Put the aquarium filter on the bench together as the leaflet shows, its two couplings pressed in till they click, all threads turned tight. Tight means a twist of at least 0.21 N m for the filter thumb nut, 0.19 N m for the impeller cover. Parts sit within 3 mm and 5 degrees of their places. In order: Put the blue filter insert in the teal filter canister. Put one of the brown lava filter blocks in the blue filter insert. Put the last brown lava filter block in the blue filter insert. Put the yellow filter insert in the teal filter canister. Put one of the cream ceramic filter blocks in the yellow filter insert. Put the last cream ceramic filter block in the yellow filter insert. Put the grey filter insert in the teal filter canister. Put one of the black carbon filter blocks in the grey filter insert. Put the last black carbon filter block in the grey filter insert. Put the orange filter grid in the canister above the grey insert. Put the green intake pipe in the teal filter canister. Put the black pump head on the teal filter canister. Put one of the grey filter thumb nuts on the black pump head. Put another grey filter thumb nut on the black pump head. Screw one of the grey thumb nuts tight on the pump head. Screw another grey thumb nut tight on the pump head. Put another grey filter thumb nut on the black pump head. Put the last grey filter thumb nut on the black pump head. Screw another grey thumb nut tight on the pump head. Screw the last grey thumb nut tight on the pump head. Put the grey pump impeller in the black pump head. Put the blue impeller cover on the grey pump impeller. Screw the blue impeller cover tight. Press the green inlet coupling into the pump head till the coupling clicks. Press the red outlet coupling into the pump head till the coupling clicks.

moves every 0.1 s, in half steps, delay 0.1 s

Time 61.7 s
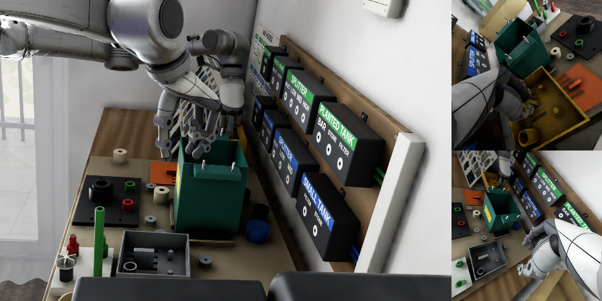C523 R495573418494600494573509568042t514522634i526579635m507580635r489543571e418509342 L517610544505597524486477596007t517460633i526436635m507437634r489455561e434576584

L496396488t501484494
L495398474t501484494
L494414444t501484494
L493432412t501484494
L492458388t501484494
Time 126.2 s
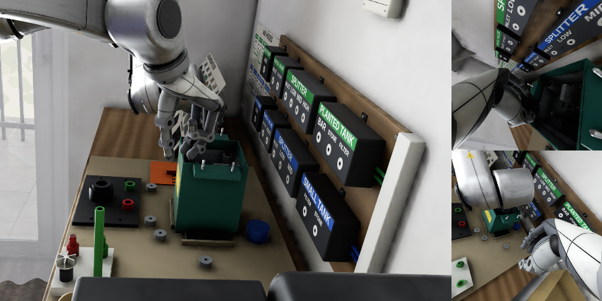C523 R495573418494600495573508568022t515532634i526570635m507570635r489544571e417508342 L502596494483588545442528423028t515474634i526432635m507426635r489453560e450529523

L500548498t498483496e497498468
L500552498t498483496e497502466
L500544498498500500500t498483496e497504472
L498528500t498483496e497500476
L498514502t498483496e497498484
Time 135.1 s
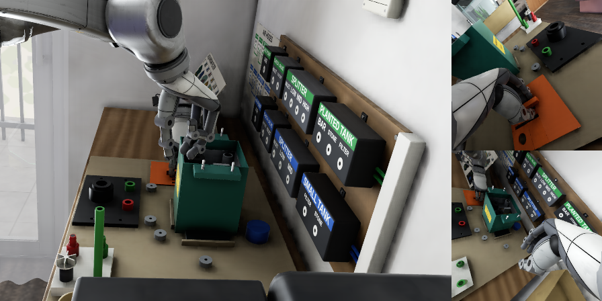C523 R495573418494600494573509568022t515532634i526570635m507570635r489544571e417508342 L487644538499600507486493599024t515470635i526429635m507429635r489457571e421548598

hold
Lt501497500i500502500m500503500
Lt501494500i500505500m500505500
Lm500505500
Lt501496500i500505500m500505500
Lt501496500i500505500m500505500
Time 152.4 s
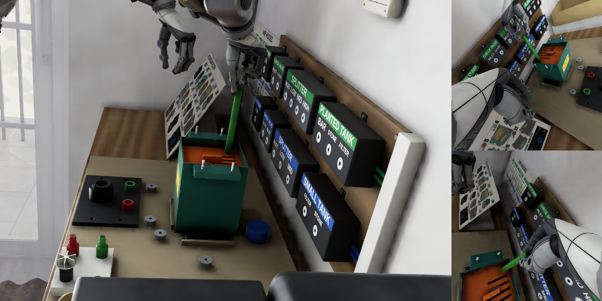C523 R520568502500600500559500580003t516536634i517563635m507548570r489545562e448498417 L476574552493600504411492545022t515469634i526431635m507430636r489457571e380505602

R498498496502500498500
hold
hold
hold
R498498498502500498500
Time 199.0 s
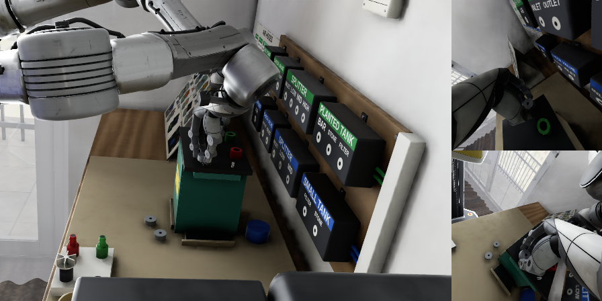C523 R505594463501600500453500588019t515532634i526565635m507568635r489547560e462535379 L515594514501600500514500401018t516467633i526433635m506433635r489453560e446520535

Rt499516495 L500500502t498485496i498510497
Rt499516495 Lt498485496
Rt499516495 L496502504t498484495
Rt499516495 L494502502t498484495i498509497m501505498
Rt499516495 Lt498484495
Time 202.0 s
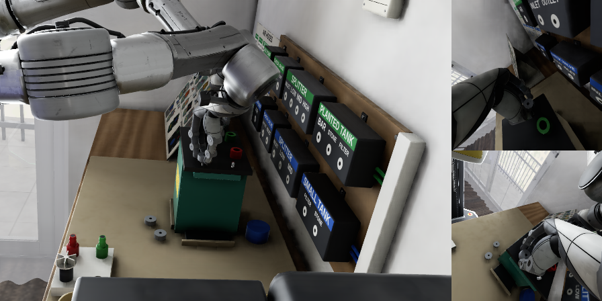C523 R505594463500600500453500588019t515532634i526565635m507568635r489547560e461535379 L515595513500600500514500401018t516467634i526433635m506432635r489453560e446521535

Rt498516495 Lt497485495
Rt498516495 Lt497485495
Rt498516495 Lt497485495
R498502500t498514496m500491496 L496500502500502500500t497486496
R500504502500506500500t497512497i499495499m500491497 L496502502500506500500t496486496
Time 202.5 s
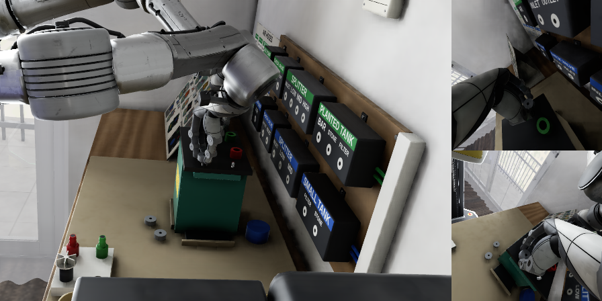C523 R505594463501600500453500588019t515532634i526565635m507568635r489547560e461535379 L515595513500600500514500401018t516467634i526433635m506432635r489453560e446521535

R500506502498524500500t497511497i499496499m500492497 L498502502500524500500t496486496m501505498
R500502502498552500500t497510497e481472473 L498500502500552500500t496486496e489484534
R500498502500576500500t497508498i499496499m500493498 L498498502500574500500t496487496i498508497
R500498500500590498500t497507498i499497499e459430471 L498498502500588498500t496487496i498507498m500504499
R500500500500590498500t497508498e454406495 L498498502498590500500t496488497m500503499
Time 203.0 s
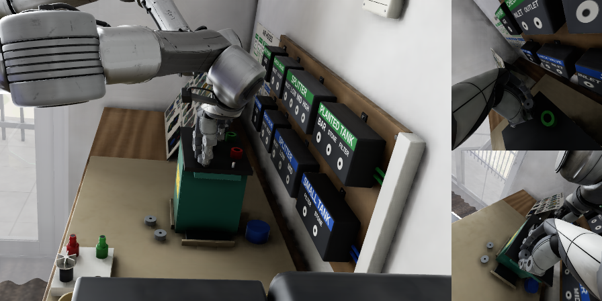C523 R505596464500600499487501599019t515531634i526566636m507568635r489547560e457529374 L515596514500600501478501402019t515468634i526434635m507433635r489453560e443517543

R498500500502572498500t497507498 L496498502498572500500t496487496
R500500500502556498500t497508498m499493497e469416537 L498498502498556500500t496488497e480498551
R500500498500550498500t497509498 L498498502498550500500t496489497
R498498496500550498500t497511497i499496499m499493497e474432553 L498498502498548498500t496489497i498507498
R496500498500554500500t498513496i499495498m499491496e496490508 L498498502498552498500t496490497
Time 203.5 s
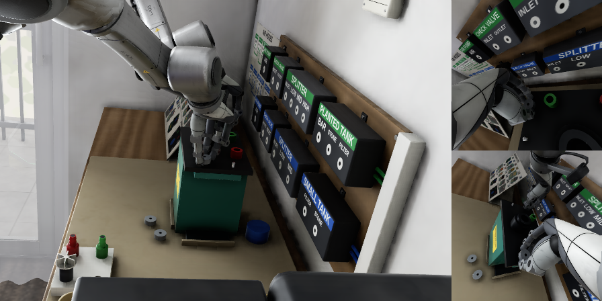C523 R506596464500600500550500587020t515531634i526566635m507568635r489547560e447504380 L515596513500600501423500436019t515468634i526433635m507432635r489453560e437515559

R496502498500560500500t498513496i499494498e517544467 L498498500500560500500t496490497i498506498m500503499
R498500498500566498500t497512497 L498498500500566500500t496490497
R498498498500574498500t498517495i498492498m500488496 L496498500498574500500t496488497e476518557
R498500500500592498500t498519494i498490497m500487495 L496498502498590502500t496486496i499508497m500504498
R498500498500600498500t498518494i498491497 L496498502498600500500t497485495i499509497m500505498e477508539
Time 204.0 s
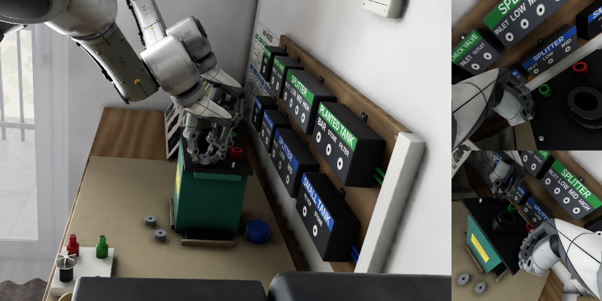C523 R506596464500600500590500544019t516532634i526566635m507568635r489547560e448507379 L515596513500600501401500490020t515468634i525433635m507432635r489453560e430517574

R498498498500590500500t498516495i498492498m499489496 L498498502498590500500t496486496m500506498
R496498498498580500500t498515496i498494498m499490496 L498498500498578500500t497483495i498511497m500508498
R496500496498578500500t498513496i499494498e511488588 L500498498498576500500t497481494i497512496m500509497e515570528
R496500498498580500500t497512497i499495498m500491497 L498498498498580500500t497482494m500508497e529620535
R496498498498584500500t497511497m500492497 L496498500498584500500t496484495i498509497m500505498e541640517
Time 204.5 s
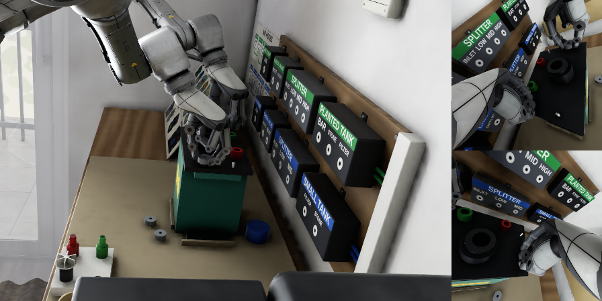C523 R506596464500600501593500463019t516532634i526566636m507568635r489547560e451503399 L515596513500600501425500566018t516468634i526433635m507433635r489453560e428524582

R496498496498592502500t497511497 L498498500500594502500t496487496i499508497m500504498e551620480
R496500496498602502500t497511497 L498498500500604502500t496488497i499507498
R496500498498602502500t497512497e509526596 L498498498500604502500t496488496i498509497
R494498498498594500500t497513497 L496498498500596502500t496486496i498510497m500506498
R494498500498562500500t498514496m499491497 L496498498500564502500t496486496
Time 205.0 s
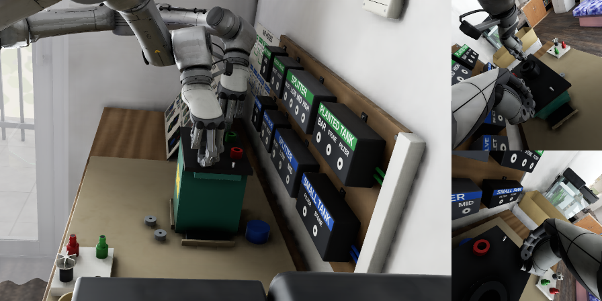C523 R506596464500600501528501404019t515531634i526565635m507568635r489547560e453505422 L515596514501600500505500600019t516467634i526432635m507432635r489453560e440549575

R496500498500524502500t498514496 L496498498500526502500t496485495i498511496m500507497
R496498500500504500500t497513497 L494498498t496485495
R496498500t497512497m500492497 Lt496485496i498510497
Rt498511497i499496499 Lt496485495m500506498
Rt499505499i500498500m500496499 Lt498493498i499504499m500503499
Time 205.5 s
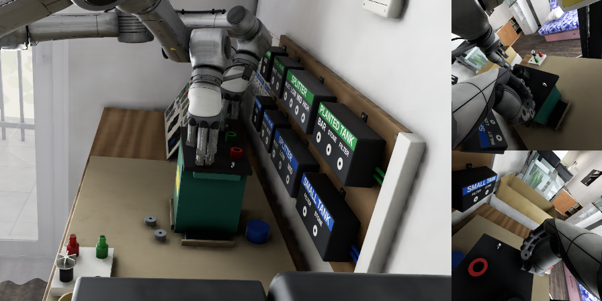C523 R506596464500600500500500400019t515531634i526566635m507568635r489547560e454508428 L515596514501600499533500594019t516468634i526433635m507432635r489453560e445551567

R496498498500496500500t500500499i500500499m499500500 L498496498t500500499i500499500m500499500
Rt500499500i500501500 L498496498502498500500t500501500
R496498500500494500500m500501500 L496496500502494500500i500499500m500499500
R498496500500472500500t500499500i500501500m500501500 L496494500500472500500m500499500e491492522
R498494498500442500500t500498500i500502500m500502500 L498494498500442500500t500501500i500499500m500498500
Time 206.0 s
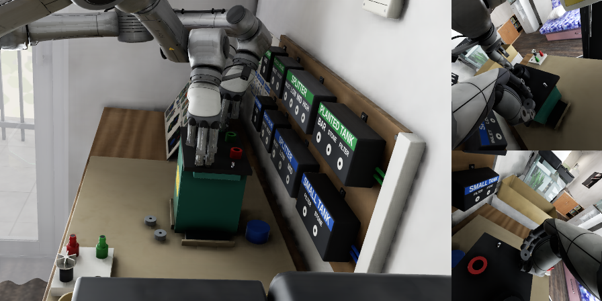C523 R506596464500600500505500400023t515529634i526568636m507570636r489547560e454507428 L515596514500600500529500596023t515470634i526431635m507431635r489453560e445551567

R496494498500416500500t499497500i500503500m500504500e490474450 L498494500500416498500t500503500i500497500m500497500
R498496498502398500500t500497500m500503500 L496496500498400498500t500502500i500497499
R498498498502396500500t500499500i500503500m500502500r500499503 L496496498498398498500i500499500e448454560
R498500498502404500500t500501500i500503500r500499505 L498496496498404498500m500499500r500501502
R498500496502408500500r500499506e495502410 L498498496498410498500
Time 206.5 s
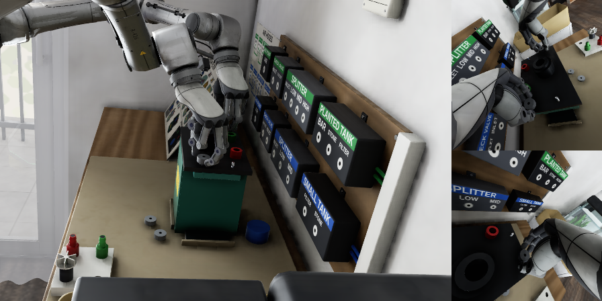C523 R506595464500600499578500437030t515526634i526571635m507573636r489546562e451501412 L515595514499600502448498585028t515472634i526428635m507428635r489453560e433542584

R498500498502410500500r500499506 L496498496498412498500i499499500r500502505
R496498500504410500500r500499505 L496498496498410496500m500499500r500501506e500500500
R496498500504404500500r500498504e493528400 L496498498500404496500r500501506
R498498498504394500500 L498500498500396498500t500501500r500501505
R498498496504402500500e488522430 L500496496500402498500
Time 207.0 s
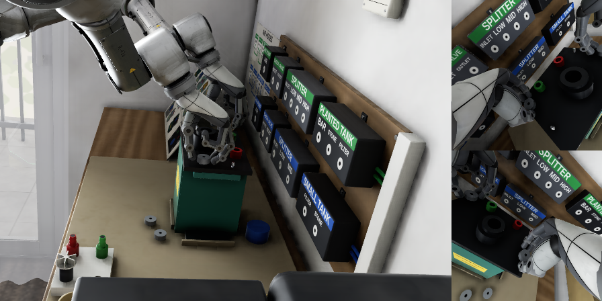C523 R505595464500600498598501520030t515527634i526573635m507573636r489544570e449504387 L515595514499600500401499514029t515472634i525427635m507426635r489455568e429535586

R498498494504418500500 L500496496502418498500r500501502
R498496500502426500500e486478504 L498498500502428500500
R498496502502432500500e491478520 L498498502502434500500
R500494502502442498500e510522490 L498498502502440500500
R500498502502446500500e531576455 L498498500502444500500
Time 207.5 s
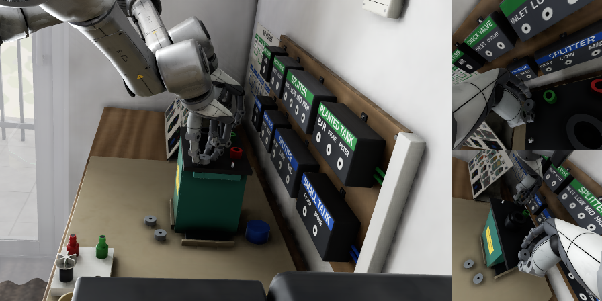C523 R505595464500600499559501581030t515527634i526573635m507573636r489543571e445503380 L515595514500600499417499445030t515473634i525427635m507426635r489457571e438533573

R498500498500446500500 L498498496502444500500e524486441
R498500496500438500500 L498498496502438500500
R496498500500422502500 L496496500502422500500e529494421
R496498502500412502500 L496500502502412502500e525476399
R496500502500408502500 L498500502502410502500e518460381
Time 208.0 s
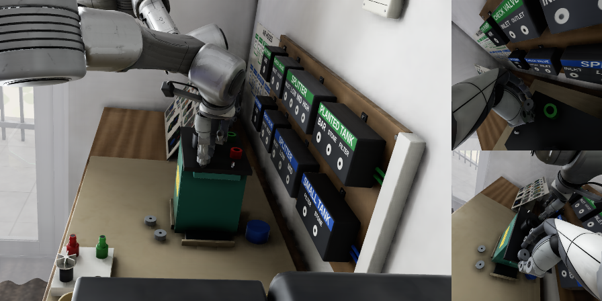C523 R506595464501600500500500600030t515527634i526573635m507573636r489543571e454524371 L515595513500600499466499406030t515473634i525427635m507426635r489457571e444530557

R496504500500416502500 L498498500502416500500e512468384
R496502500500448502500 L496496500502448500500e506486422
R496500502 L496494500502482500500
L494496502
R496498502498500500500
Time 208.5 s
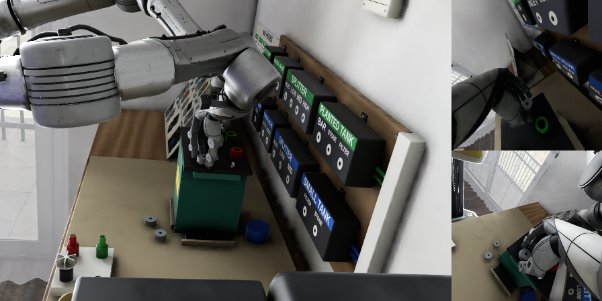C523 R505596464500600501453499588030t515527634i526573635m507573636r489543571e462537379 L515596513500600500514500401030t515473634i525427635m507426635r489457571e447523536

Rt500502500i500498500m500497500 L498498502500500500500t500499500i500501500m500502500
R500500502t501505500i500495500m500494500 Lt501496500i500504500m500505500
R498500502498502500500i500495500 L498500502500502500500i500504500e500498490
R496498502498504500500t500501500i500499500m500499499 L496498504t501497500i500504500m500504500e496490488
R496496502500508500500t501509498i499496499m500496498r500500499 L494496502500508500500i500501500m500501500e496490492
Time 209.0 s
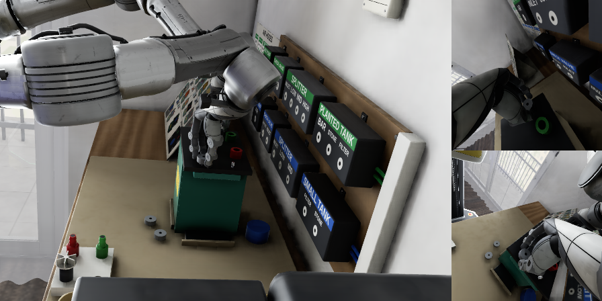C523 R505596464500600500454500589022t515531634i526569636m507569636r489543571e462536379 L515596514500600500513500401023t515470634i525431635m507430635r489457571e446522536

R498498502500534500500t502518494i498492497m500492496r500500497 L496498502500536500500t501489498i499504499m500505498r500500498e492486516
R498498502500564498500t502523493i498490497m500490496r500500497 L498498502500564500500t502481494i499508497m500508496r500500497
R496496502498584498500t502521493r500500497 L496496504500582500500t502479493i499510497m500510496r500500497e482488573
R496496502500594498500t502521493i499489496m499490496r500500497 L496498504498592500500t502479493i499511497m500511496r500500497
R498498504502586498500t501520493r500500497e460412499 L496498504498586498500t502479494r500500497
